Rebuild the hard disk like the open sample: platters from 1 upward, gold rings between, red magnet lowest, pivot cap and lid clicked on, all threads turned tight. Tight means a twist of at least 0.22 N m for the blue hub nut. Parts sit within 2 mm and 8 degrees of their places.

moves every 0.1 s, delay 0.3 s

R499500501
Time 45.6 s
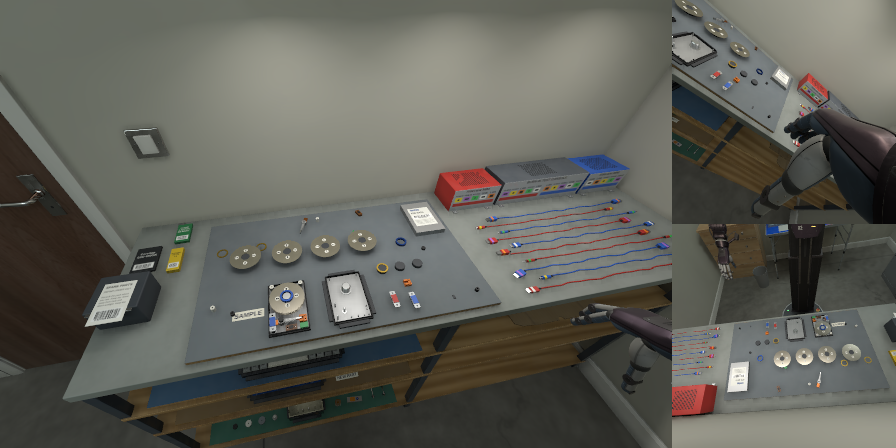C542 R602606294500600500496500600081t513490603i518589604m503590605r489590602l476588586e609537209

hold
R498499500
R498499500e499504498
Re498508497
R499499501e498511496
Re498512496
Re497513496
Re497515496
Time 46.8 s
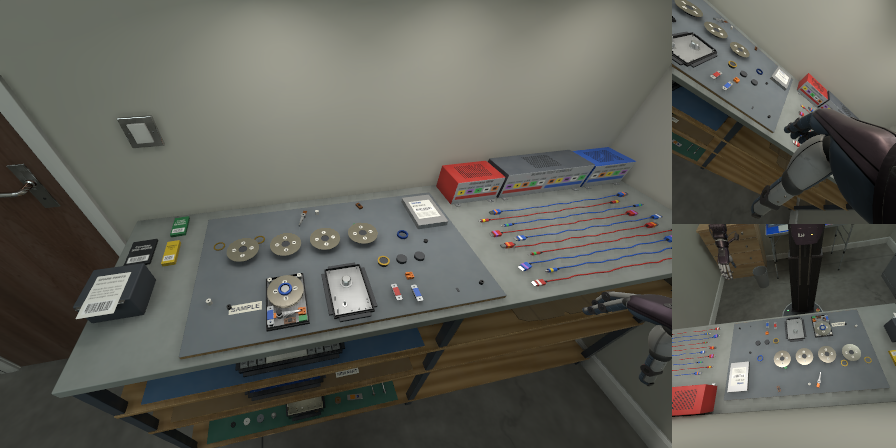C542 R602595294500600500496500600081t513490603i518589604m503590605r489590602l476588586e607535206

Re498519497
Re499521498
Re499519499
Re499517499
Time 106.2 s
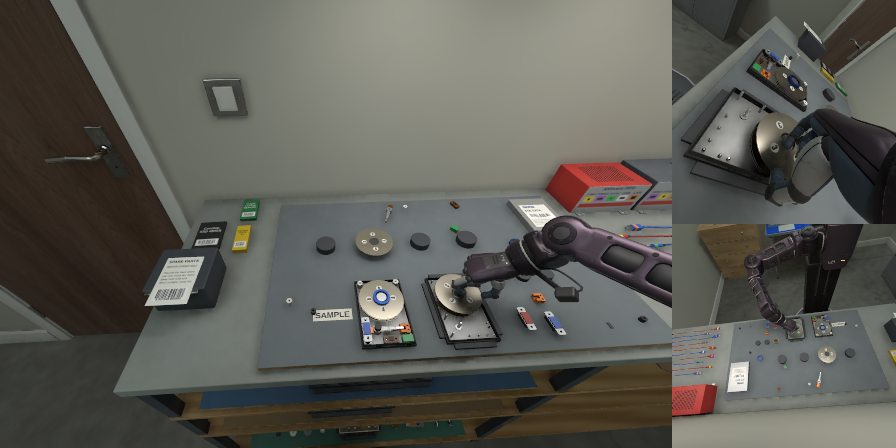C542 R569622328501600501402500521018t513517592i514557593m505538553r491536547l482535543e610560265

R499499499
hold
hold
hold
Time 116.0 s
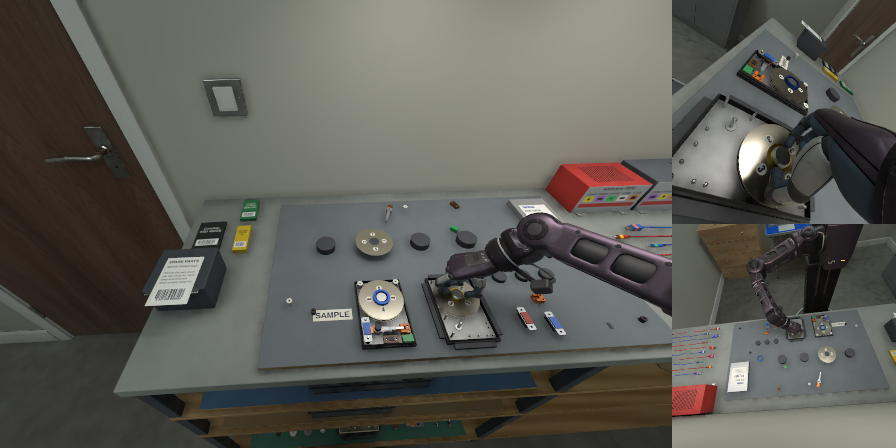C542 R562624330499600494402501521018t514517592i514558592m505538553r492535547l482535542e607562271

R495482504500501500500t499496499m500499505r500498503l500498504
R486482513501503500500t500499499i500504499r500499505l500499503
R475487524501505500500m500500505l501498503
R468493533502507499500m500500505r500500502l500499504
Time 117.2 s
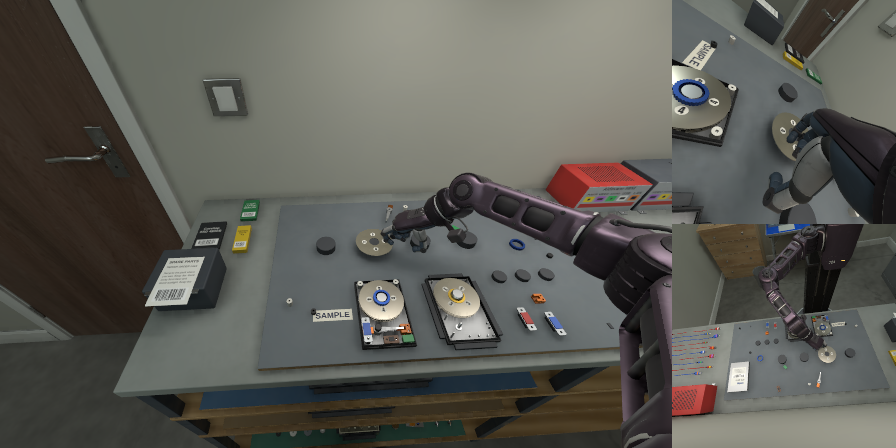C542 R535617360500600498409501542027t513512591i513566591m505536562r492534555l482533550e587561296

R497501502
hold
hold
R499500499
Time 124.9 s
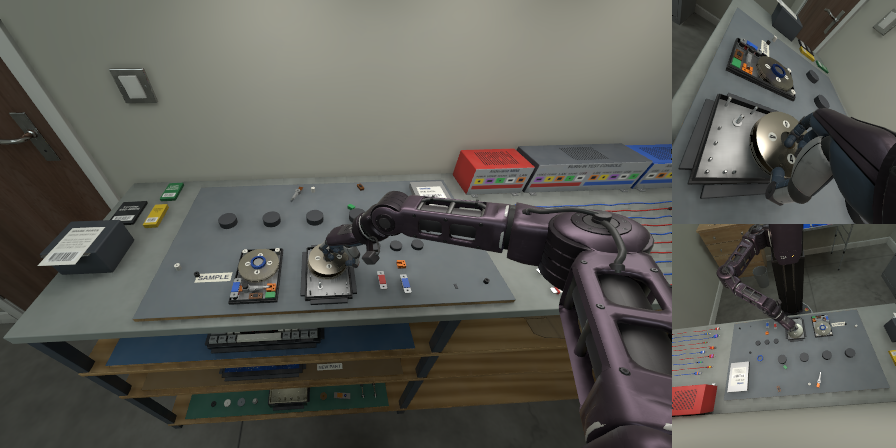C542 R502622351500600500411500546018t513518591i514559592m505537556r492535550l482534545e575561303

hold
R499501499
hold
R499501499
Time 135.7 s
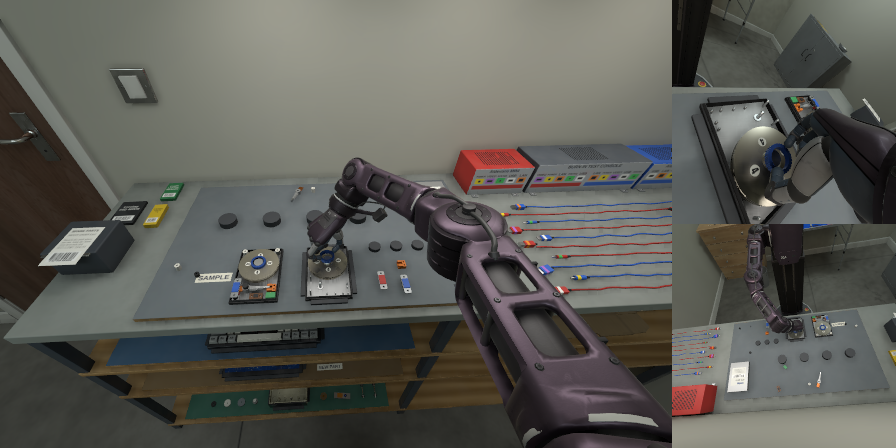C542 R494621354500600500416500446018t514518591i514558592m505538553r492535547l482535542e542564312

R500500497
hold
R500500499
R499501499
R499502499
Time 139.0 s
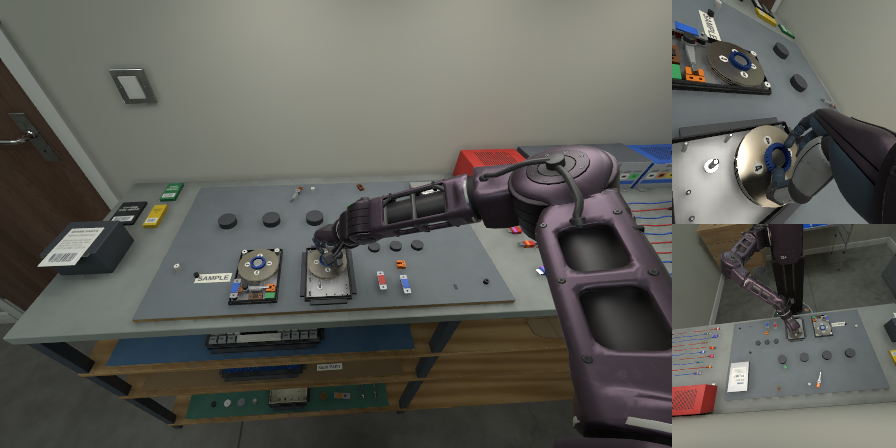C542 R495622354500600500441500581017t512518591i514559592m505538553r491536547l482535542e560544309

R496501497500553500500e462504507
R496501497499553500500e453499506
R496501497499553500500e446487502
R496501497500553499500e439486498
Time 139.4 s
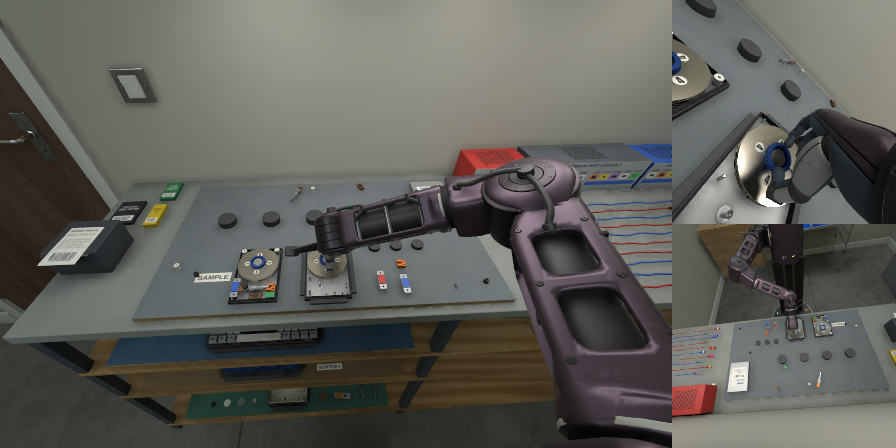C542 R495622354500600500515500599017t513518591i514559592m505538553r491536547l482535542e550548312

R495501498500548499500e445491494
R496501498500528500500e468496495
R496501499500509500500e489501498
R497501499500502500500e498501499
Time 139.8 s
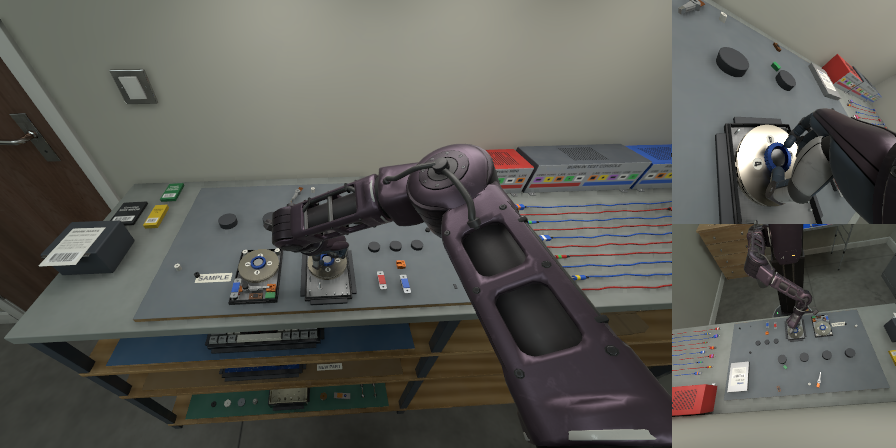C542 R495623353501600500574500567017t513519591i514559592m505538553r491536547l482535542e533545312

hold
hold
Rt503508497i502490497
R497501500500496501500t501502499i501497499
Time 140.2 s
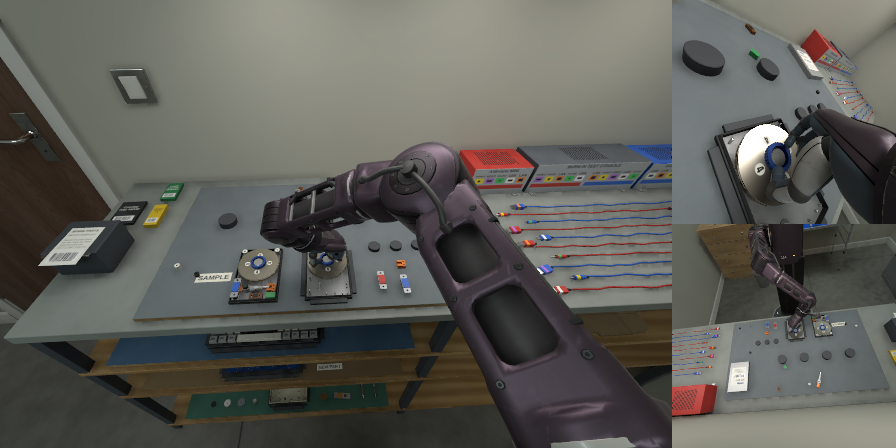C542 R495622353501600500584500554017t513519591i514559592m505538553r491536547l482535542e525544311

R497501501500478501500t500499500i500501500
R497502501500459500500t499496500i499504500e531493503
R498502500499449500500t499495500e543496503
R499501499499447500500t500497500e553508502
R499499499500447501500t500499500i500502500e557515499
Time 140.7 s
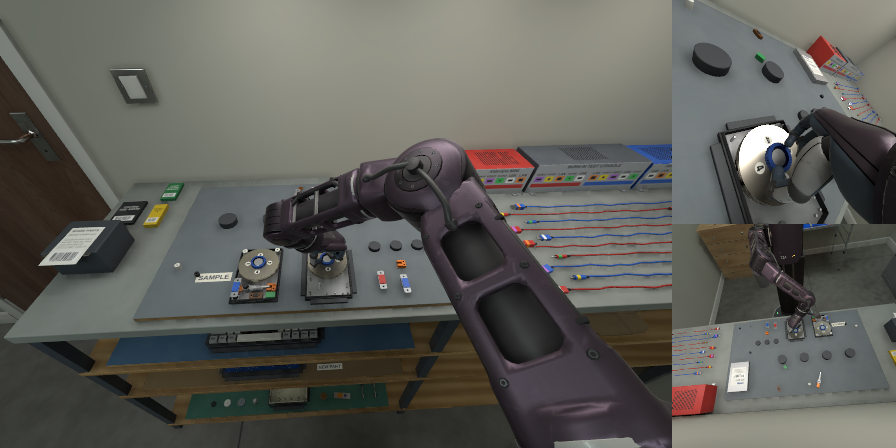C542 R495622354500600500571500571018t513518591i514560592m505538553r491536547l482535542e532542312

R500499500500447501500m500499502r500500501l500500501
R499499500501447500500m500499505r500498503l500499503
R498499499501450501500i500500499r501497504l500498505e527499494
R499500499500460501500t501501499i500499499m500500505r500499504l500499503
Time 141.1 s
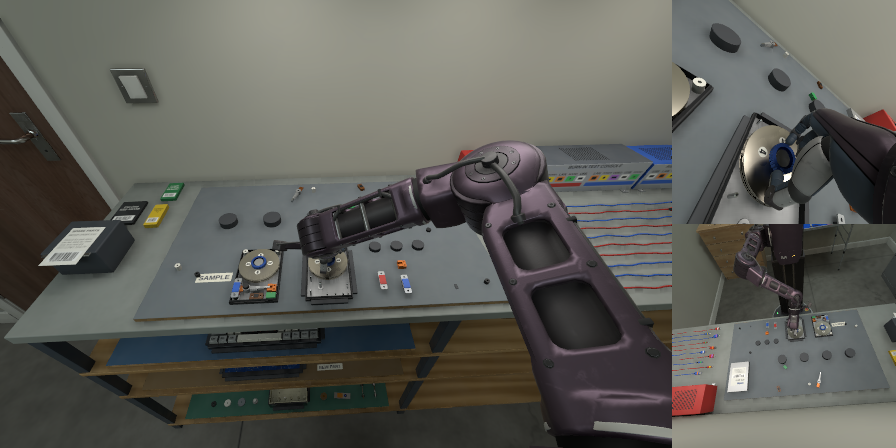C542 R494623354500600499500501600024t513515591i513564592m505538553r491536547l482535542e553545311

R500499500500472501500m500500505r500500503
R499499500500476500500t501501500r500499502l501500501
R499499499500478500500r500500502e496493500
R499498500500478500500l500500501
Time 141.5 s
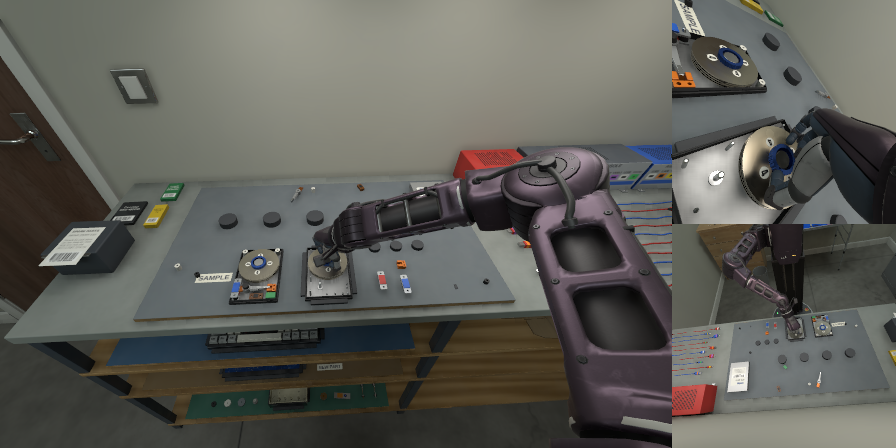C542 R494623353500600500443500582023t513515591i513564592m505537558r492534551l482533547e559544310

R499499500500477500500r500500502l500500501
R499500500500474500500l500500501
R500500499500473500500l500500501
R499500499501470500500l500500501
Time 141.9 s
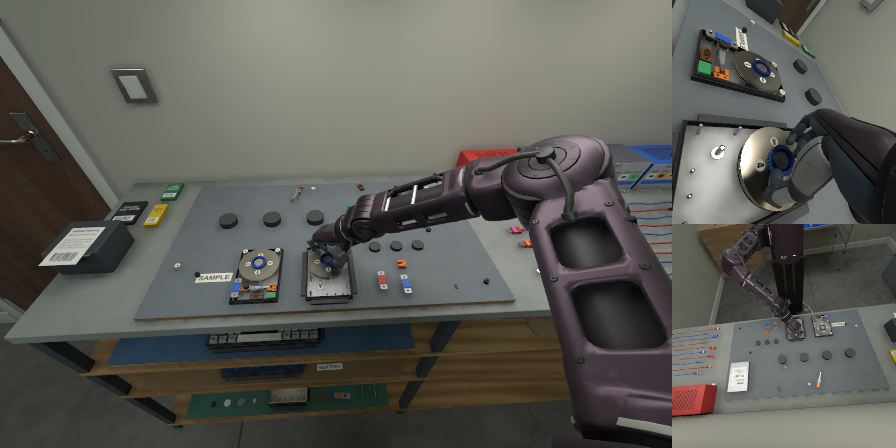C542 R494623354500600500416500555022t514516591i513563591m505537562r492534554l482533548e561546309

R498500498501460500500l500500501
R498500498500452500500e468523506
R498500499500448500500
R498499499501453500500l501500501
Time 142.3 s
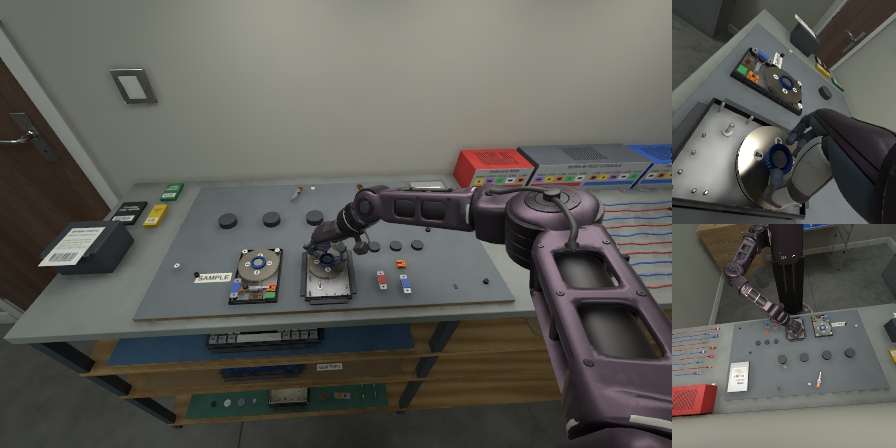C542 R494623354500600500402500522022t514516591i513563591m505537562r492533555l482533549e563558309

R499500497500472500500
hold
R500500499
Rt500501499
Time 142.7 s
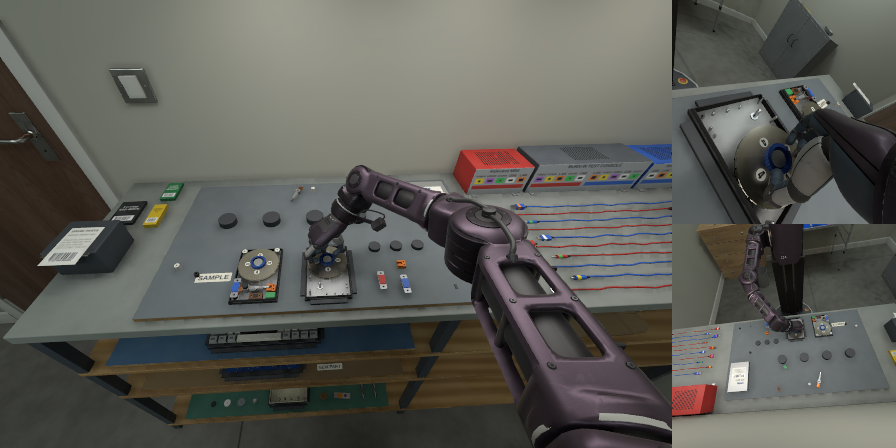C542 R494623353499600500414499448022t514515591i513563591m505537562r492533555l482533550e543566311

R499500499501500499500
hold
hold
Ri501495500
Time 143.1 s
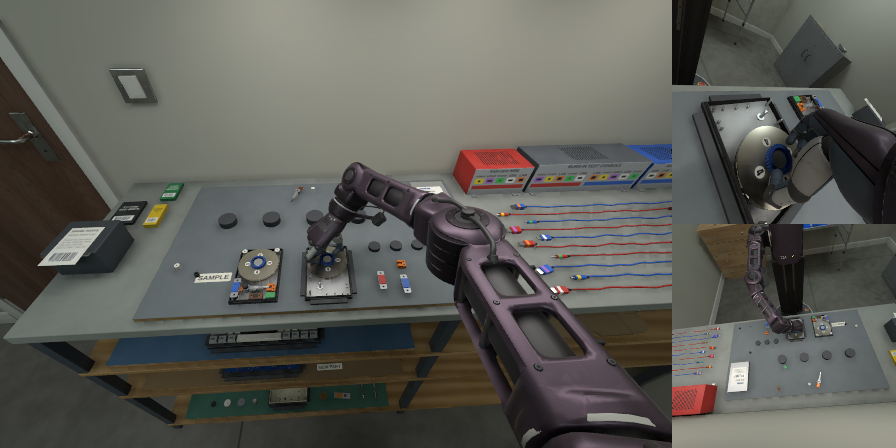C542 R494623353499600500416499446022t514515590i513563591m505537562r492533555l482533550e542566312

hold
Ri501495500
Rt500503500i500499499
Rt500505500i500498499m500500499r500501499l500500499
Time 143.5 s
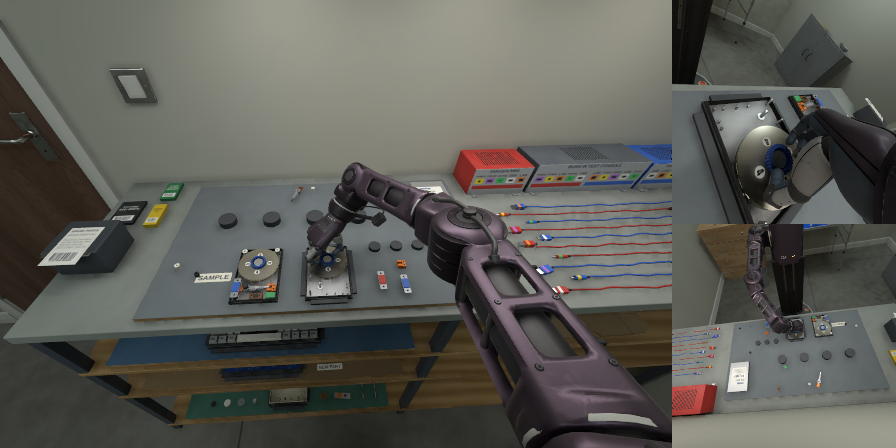C542 R494623353500600500416500446021t514516590i514561591m505537562r492533555l482533550e542566312

Rt500506499i500497499m500500498r500501498l500500498
R499500499500506500500t500506499i500496499
R498500500500526499500t501507499m500500498r500500498l500500498e534494497
R499500500500544499500t501507498i501494498m500500498
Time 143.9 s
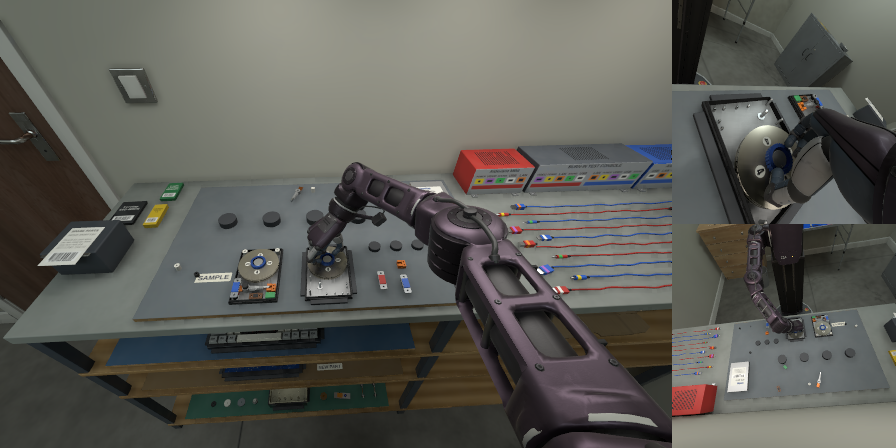C542 R494623354500600500416500446018t513517591i514558591m505537561r492534554l482533549e542566312

R500500498500552500500r500500498e549483493
R499501498501550501500l500500499
R498501498501540501500e517471497
R498501498500531501500t501508497i501493497m500500499
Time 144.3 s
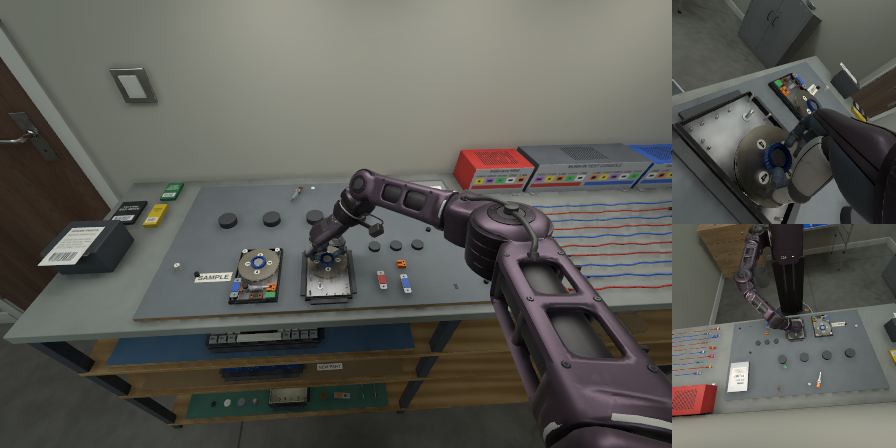C542 R494623354502600500400502498017t513518591i514559591m505537559r492534552l482533547e559561310

R497501498500528501500
R497501498500526500500t502509497i501491497m500500499r500501499l500500499
R498501497499523500500
R498501497499521500500t503511497i502489496m500500499e492488500
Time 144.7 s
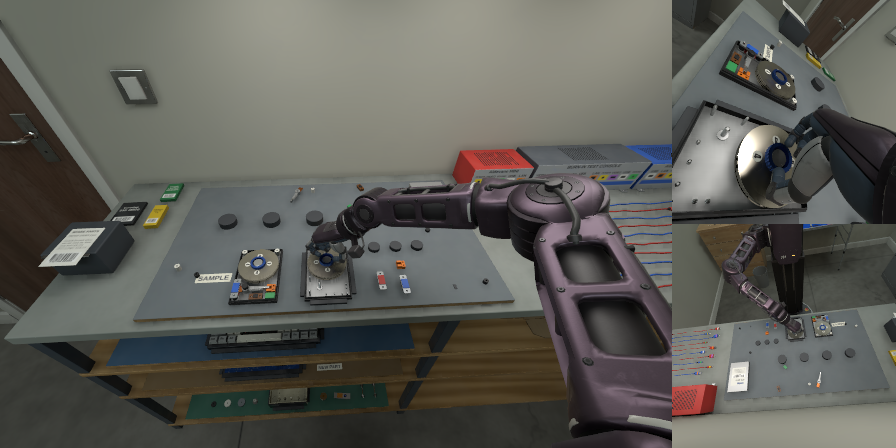C542 R494623354500600500412500548017t512518591i514559591m505537558r492534551l482533547e561548309

R497501497500521500500
R498501498501521500500t504512496i502488495m500500499r500500499l500501499
R498501498500526500500
R497501498500539499500t504513495i502487494m500500499
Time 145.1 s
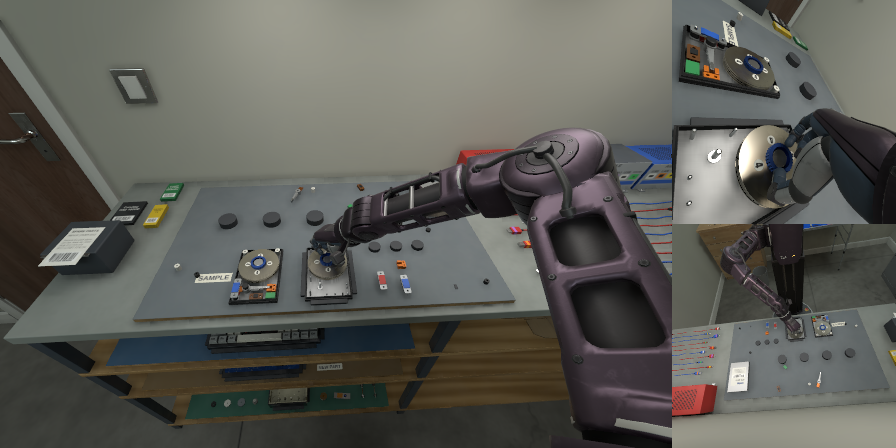C542 R495623354500600499433501574017t511518591i514559591m506537557r492535551l482533546e558541309

R497501498500549499500
R497501498501551500500t504515495i503485494m500500499r500501499e470510507
R497501498501553500500e462503506
R497501498500553499500e453500505
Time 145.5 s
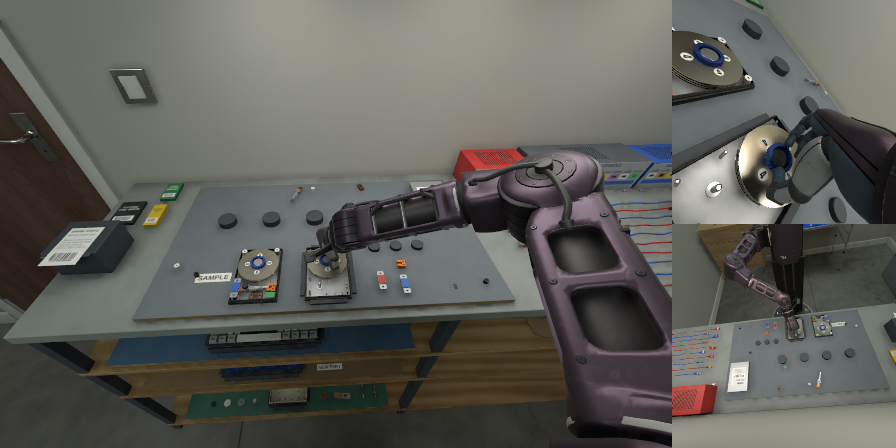C542 R495623354500600499480501598017t512518591i514559591m506537556r492535550l482534545e556547311

R496501498500553499500t504516494i503484493m500501499r500500499l500500499e447492501
R497501498500553499500t504517493i503483492m500501498e442488497
R496501499500545499500e450493494
R496501500501525500500t503518493i502482491r499500499l500501499e473499496
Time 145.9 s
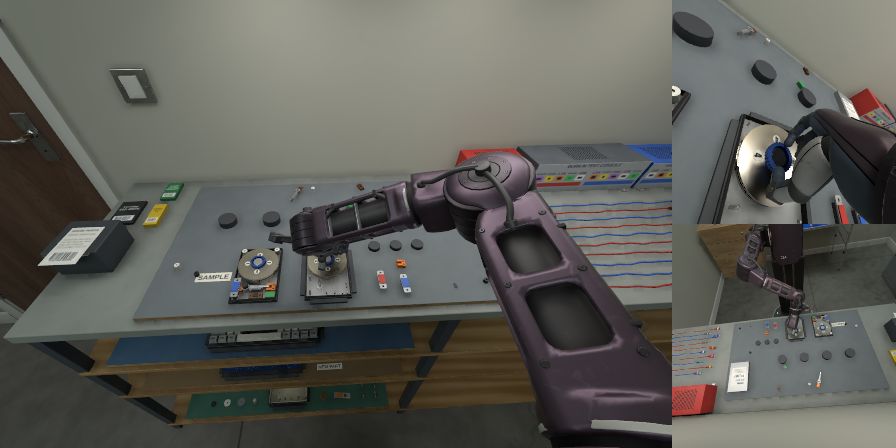C542 R495623354500600499555501583017t513519591i515559591m506537555r492536549l482534545e538546313

hold
hold
R496500501t504516494i500484492m500500499
R496500501500496499500t501507498i499493497
